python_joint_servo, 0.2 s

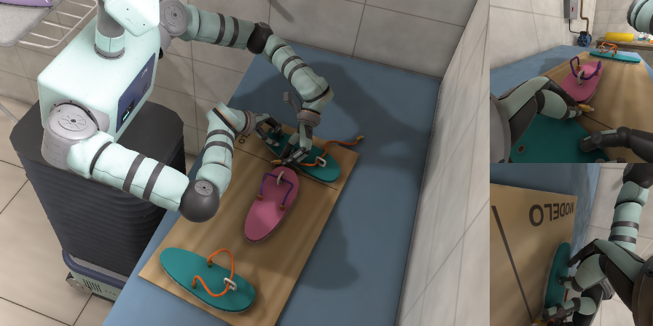R joints 90 22 -83 110 36 -75 39, 477 142 831, 77 -1 -64, 1 100 0, 12, tips 12 21 104, 13 55 105, 6 36 61. L joints 59 51 -43 91 130 -68 19, 512 76 830, -52 -49 -70, -68 73 0, 0, tips 12 -32 105, 14 -46 106, 6 -37 59. Torso joints 153. Base. Camera 683 -774 1874, -20 60 -78, 94 35 3
right.servo_j([1.564, 0.390, -1.457, 1.915, 0.620, -1.313, 0.686])
right.gripper.move(0.012)
right.move_thumb(0.012, 0.021, 0.104)
right.move_index(0.013, 0.055, 0.105)
right.move_middle(0.006, 0.036, 0.061)
left.servo_j([1.035, 0.886, -0.758, 1.584, 2.270, -1.193, 0.328])
left.gripper.move(0.000)
left.move_thumb(0.012, -0.032, 0.105)
left.move_index(0.014, -0.046, 0.106)
left.move_middle(0.006, -0.037, 0.059)
torso.move(0.153)
base.move(0.000, 0.000, 0.000)

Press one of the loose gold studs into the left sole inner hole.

right.servo_j([1.563, 0.389, -1.459, 1.910, 0.622, -1.307, 0.683])
right.gripper.move(0.014)
right.move_thumb(0.013, 0.020, 0.104)
right.move_index(0.012, 0.058, 0.105)
right.move_middle(0.006, 0.036, 0.060)
left.servo_j([1.083, 0.910, -0.776, 1.628, 2.204, -1.203, 0.349])
left.move_thumb(0.013, -0.041, 0.103)
left.move_index(0.015, -0.037, 0.103)
